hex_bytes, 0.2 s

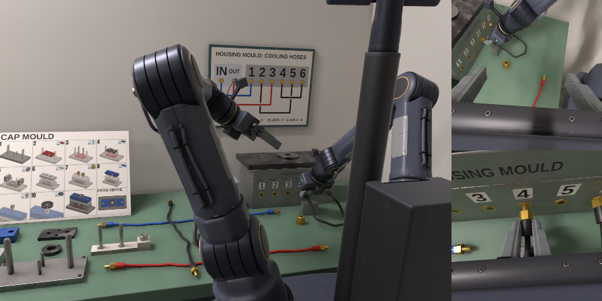R 307 464 1214, -16 75 64, 97 -1 26, 14. L 110 207 941, 75 56 35, 45 -3 -89, 110. Base. Camera 526, 1 25 97, 100 -4 0

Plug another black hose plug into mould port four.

82B7FD821800800800FD38018067FE800800800000800800800
